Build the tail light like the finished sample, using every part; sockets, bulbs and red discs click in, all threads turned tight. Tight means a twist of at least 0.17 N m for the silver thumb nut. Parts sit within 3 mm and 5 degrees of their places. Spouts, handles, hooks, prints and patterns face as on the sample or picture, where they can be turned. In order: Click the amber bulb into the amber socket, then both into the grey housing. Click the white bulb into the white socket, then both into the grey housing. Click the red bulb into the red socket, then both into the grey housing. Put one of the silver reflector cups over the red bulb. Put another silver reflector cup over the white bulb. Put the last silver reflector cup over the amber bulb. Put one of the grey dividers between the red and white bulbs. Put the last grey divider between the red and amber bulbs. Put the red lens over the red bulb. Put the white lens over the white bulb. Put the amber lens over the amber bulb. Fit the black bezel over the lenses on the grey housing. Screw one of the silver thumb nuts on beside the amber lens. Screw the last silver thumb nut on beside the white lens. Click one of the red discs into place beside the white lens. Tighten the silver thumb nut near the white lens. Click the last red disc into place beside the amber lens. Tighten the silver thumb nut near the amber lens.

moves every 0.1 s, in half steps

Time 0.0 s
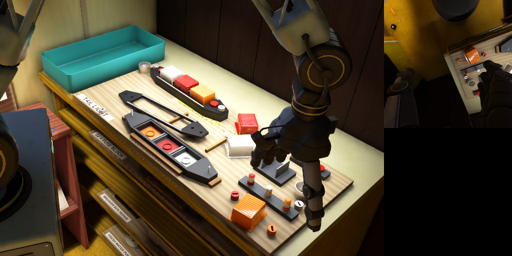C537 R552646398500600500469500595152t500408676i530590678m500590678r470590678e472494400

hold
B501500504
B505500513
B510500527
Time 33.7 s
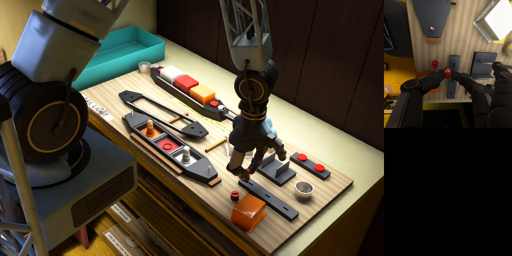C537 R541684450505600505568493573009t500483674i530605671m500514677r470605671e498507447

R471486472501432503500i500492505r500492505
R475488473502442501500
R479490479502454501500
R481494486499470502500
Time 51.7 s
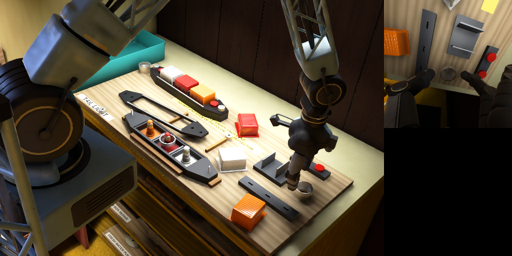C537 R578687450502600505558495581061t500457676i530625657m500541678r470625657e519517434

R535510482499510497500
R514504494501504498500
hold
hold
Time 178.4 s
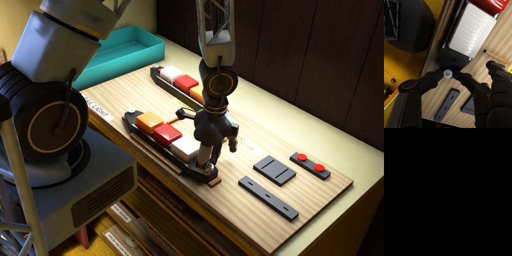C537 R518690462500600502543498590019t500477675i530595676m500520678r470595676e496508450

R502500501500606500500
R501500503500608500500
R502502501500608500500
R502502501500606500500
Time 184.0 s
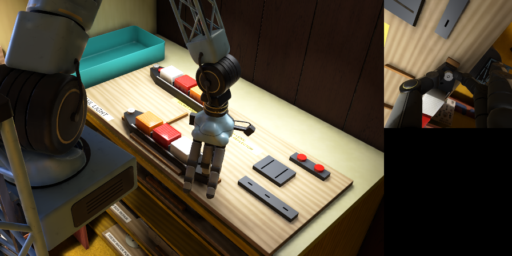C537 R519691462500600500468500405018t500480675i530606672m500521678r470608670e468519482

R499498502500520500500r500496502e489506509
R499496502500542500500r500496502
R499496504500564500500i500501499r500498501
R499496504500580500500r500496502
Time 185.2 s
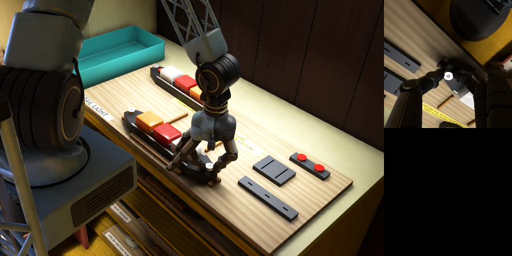C537 R518690461499600500402499517018t500479675i530603673m500520678r470596675e459526490

R504500508500516500500e478516516
R499500502500500500500e503498499
hold
Rm500487496
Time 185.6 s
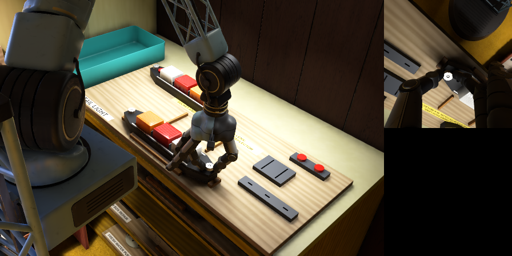C537 R518690461499600500402499517018t500479676i530603673m500520678r470596675e459526490

R501500503
hold
Rt500508497m500488496
Rt500503499i500502499m500495498r500499500
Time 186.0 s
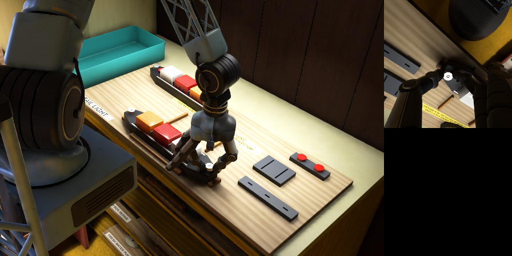C537 R518691461499600500402499518018t500479676i530603673m500520678r470596675e459527491

R503498503t500499500i500501500m500500499r500499500
Rm500501500r500500501
Rt500499500r500500501
R501498503t500499500i500499501m500500499r500499500
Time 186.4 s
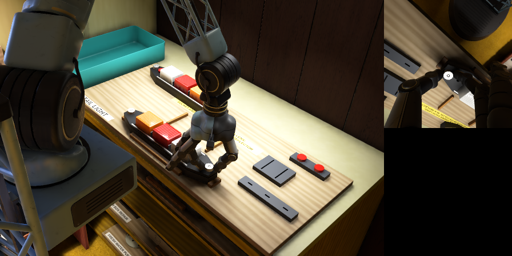C537 R518690461499600500402499517022t500477676i530603673m500522678r470598675e459526491

Rt500497500i500501499m500501500r500502499
R502492501500498500500t500494500i500507496m500505500r500506497
R502482501500492500500i500513491m500505500r500514491
R500466500500482500500i500513491m500503500r500520486
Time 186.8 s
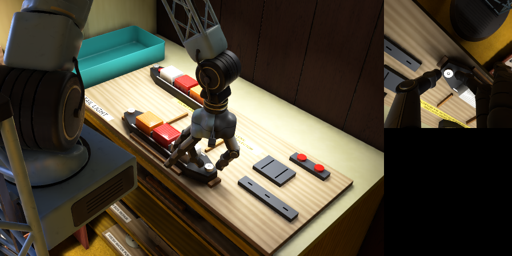C537 R518688462499600500401499513031t500472676i530612668m500526678r470607670e458525489

R501452498500474500500i500511492r500517488
R501454498500476500500i500509492r500510493
R500466500500482500500i500507494r500505497
R502482501r500504497
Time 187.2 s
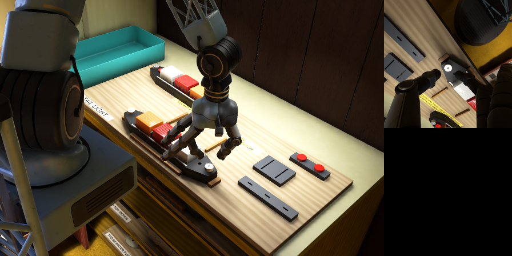C537 R518679461499600500400499497032t500471676i530620661m500527678r470622659e454517484

Rr500504497
R500500500i500503497
hold
hold
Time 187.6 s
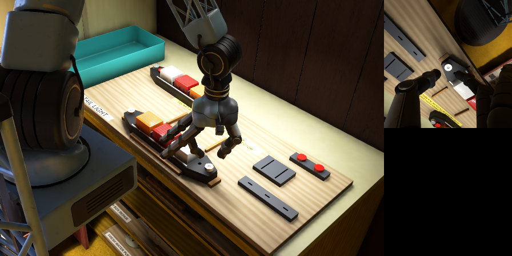C537 R518679462499600500400499498032t500471676i530622660m500527678r470625657e454517483

Ri500504497
R500500500500496500500
R500500500500490500500i500502498
R500500500500478500500
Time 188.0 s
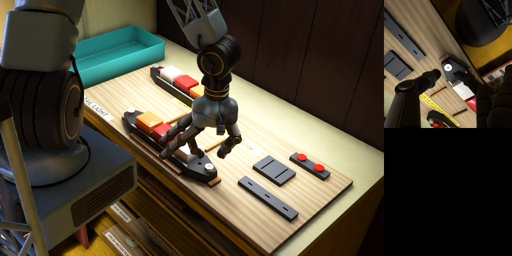C537 R518679462499600500400499494032t500471676i530625657m500527678r470625657e454516483

R502500501500462500500e506496494
R502502501500446500500
R500502500500432500500
R500500500500420500500
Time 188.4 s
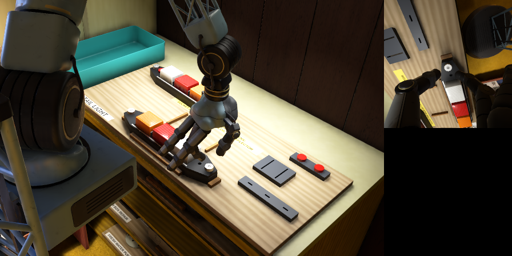C537 R518680462499600500409499459032t500471676i530624657m500527678r470625657e457514480

R501500498500416500500
R500502500500414500500
R500502500500414500500
R500500500500414500500e526482471
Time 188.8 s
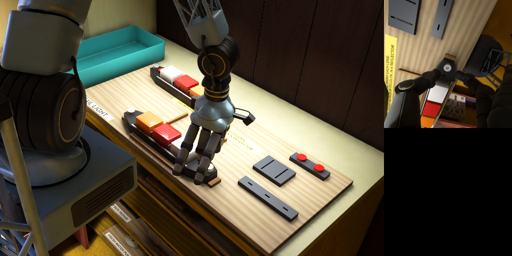C537 R518680462500600499457499410032t500471676i530624657m500527678r470625657e463510474

R500500500500414500500
R500502500500414500500
R502502501500414500500
R501502498500414500500
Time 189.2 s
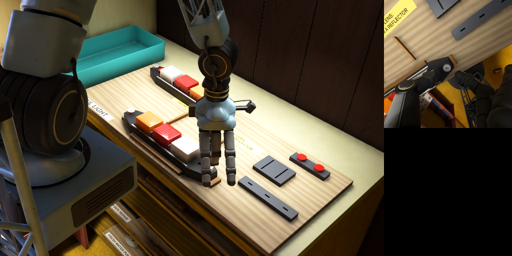C537 R518680462500600499518499402032t500471676i530624657m500527678r470625657e469506467

R500500500500414500500
R500500500500416500500
R502500501500416500500
R500502500502414501500
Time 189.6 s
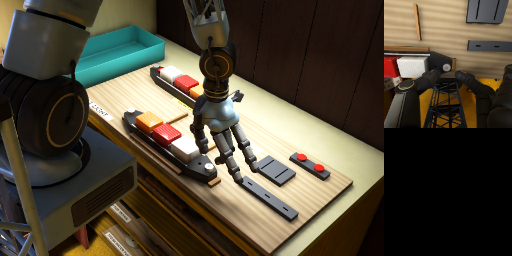C537 R518680462501600500572499431032t500471676i530624657m500527678r470625657e475503460

R500502500501414503500
R501502498500414500500
R500500500500414500500
R500500500500416500500
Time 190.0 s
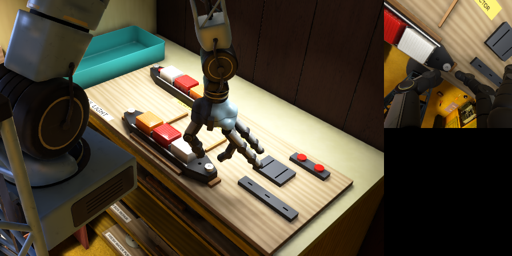C537 R518681462500600500599500487032t500471676i530624657m500527678r470625657e482502453

R502500501500416500500
R502502501500420500500
R500502500500432500500
R500502500499448502500
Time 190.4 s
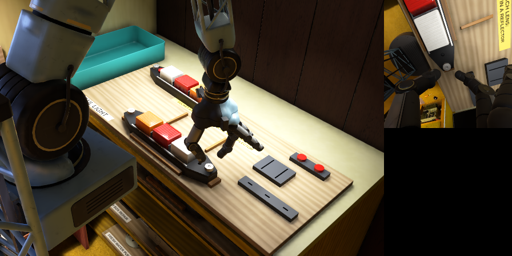C537 R519681462500600500592499539032t500471676i530624657m500527678r470625657e487501448

R500502500499466502500
R500500500500480500500
hold
R498500499500498500500
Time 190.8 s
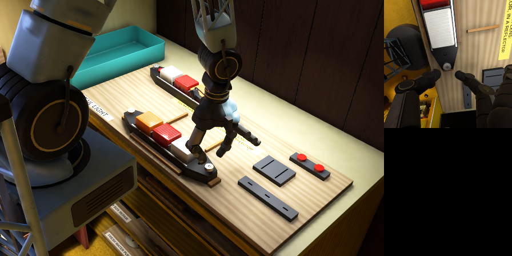C537 R519681462500600500586500551032t500471676i530624657m500527678r470625657e488501446

R500500500
hold
R500502500
R496510501
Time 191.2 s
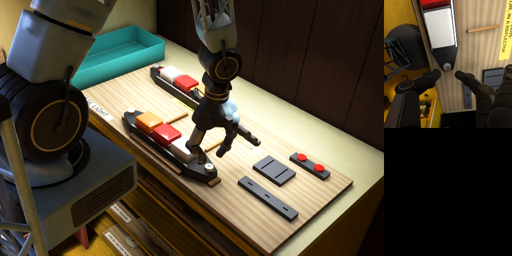C537 R519682462500600500586500551032t500471676i530624657m500527678r470625657e489501447

R496520501
R496530499
R500534500
R500530500
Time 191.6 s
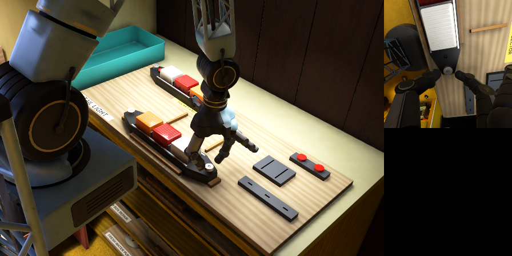C537 R518687462500600500586500551032t500471676i530624657m500527678r470625657e493505449

R500524500t500503500m500497500
R499516497t500506500m500494500
R501508498t500509500m500491500
R500502500t500501500m500498500
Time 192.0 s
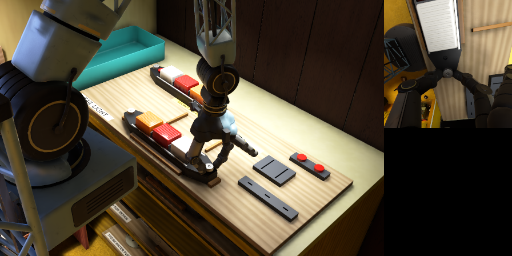C537 R518691462500600500586500551021t500476676i530624657m500521678r470625657e497508450

Rt500504499i500497502m500493498r500498502
Rt500507497i500493506m500488495r500494505
Rt500509497i500492506m500486495r500491507
Ri500492506r500492506
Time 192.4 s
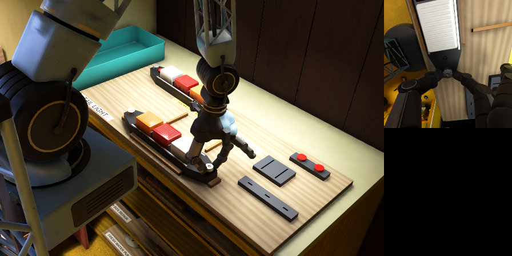C537 R518691462500600500586500551019t500477675i530617663m500520678r470618663e497508450

Rt500509497i500492506m500486495r500492506
Ri500492505r500492505
Ri500492505r500492505
Ri500492505r500492505
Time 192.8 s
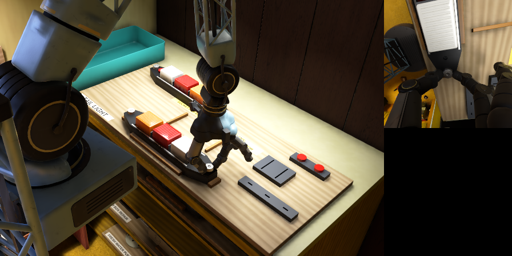C537 R518691462500600500586500551019t500477675i530609669m500520677r470609668e497508450

Ri500492505r500492505
Ri500492505r500492505
Ri500491504r500492504
R498500499
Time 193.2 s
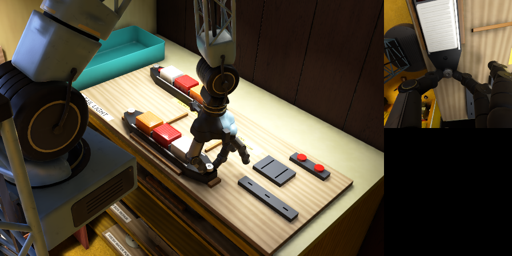C537 R518691462500600500586500551019t500477675i530599674m500520677r470600674e497508450

Ri500496502r500496502
Rr500497501
R499498502500502500500
R499498502500518500500
R500500500500542500500
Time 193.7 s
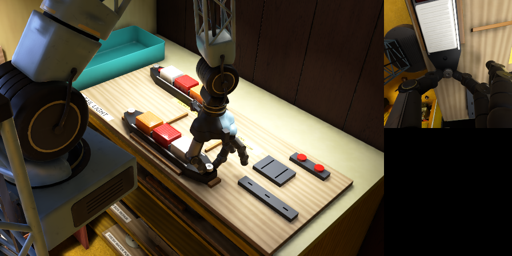C537 R518691462500600500587500550019t500477675i530595676m500520678r470595676e497508450

R500500500500572500500
R500498500500596500500e478502524
R500498500500610500500
R500500500500614500500
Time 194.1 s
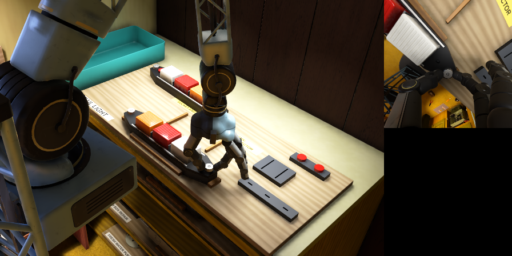C537 R518691462500600500599500486019t500477675i530595676m500520678r470595676e493508455

R500500500500612500500
R500500500501612498500
R500498500501610498500
R500498500500608500500e456512547
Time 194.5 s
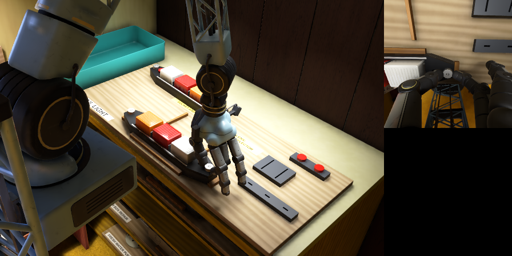C537 R517691462500600500558500418019t500477675i530595676m500520677r470595676e487510461

R500500500500604500500
R500500500500600500500
R500498500500596500500
R500498500500594500500
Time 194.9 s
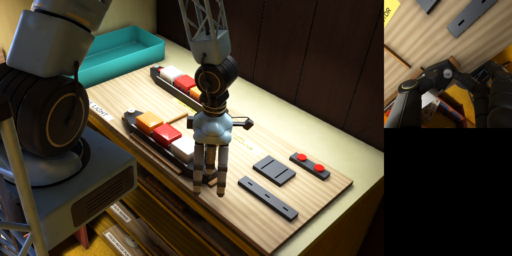C537 R517691462500600501496501400019t500477675i530595676m500520678r470595676e479513470

R500500500500594500500
R500500500500592500500e464518535
R500498500500590500500
R498498499498582499500t500505499m500493498
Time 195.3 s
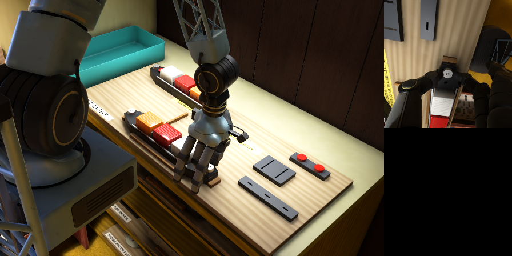C537 R518691462500600501429500430019t500477675i530595676m500520678r470595676e473516476

R498500499500570500500t500499500m500499500
R500500500500548500500m500501500
R500498500500522500500
Rt500499500m500501500
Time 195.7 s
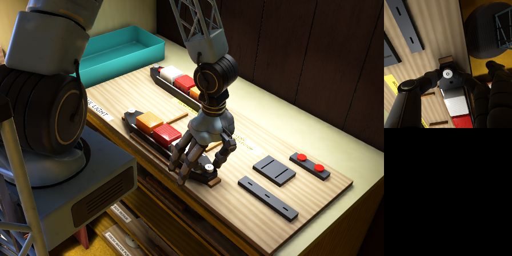C537 R517691462500600500408500460023t500476676i530595676m500522678r470595676e470517479

hold
Rt500497499m500503499
R501500498500488500500
R501500498500466500500t500498500i500505497m500502500r500505498
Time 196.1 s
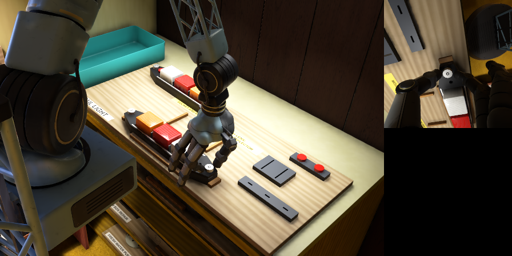C537 R517691462500600500410500457027t500474675i530595676m500523677r470595676e470517479

R501500498500442500500i500517491m500502501r500517491
R500500500500424500500i500517490r500520489
R500500500500414500500i500516490r500519488e521490481
R500500500500408500500i500514490r500514490
